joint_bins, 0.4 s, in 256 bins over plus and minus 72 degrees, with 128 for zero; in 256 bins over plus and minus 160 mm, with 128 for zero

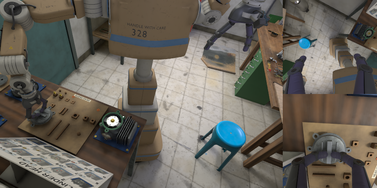R joints 90 71 -121 84 -58 3 -50, 314 -547 47, 0 0 -100, -90 44 0, 6, tips 0 -13 130, 0 9 131. L joints 164 10 -141 92 -66 70 -117, 345 219 486, 0 0 -100, 0 -100 0, 126, tips 0 75 146, 0 -74 147. Torso joints 630. Base. Camera 841 -165 790, -66 14 -74, 9 99 10

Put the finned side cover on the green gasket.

135 118 133 153 116 120 161 0 128 131 126 128 126 126 128 128 129 128 128 127 129 255 128 128 128 128 128 128 129 128 128 128
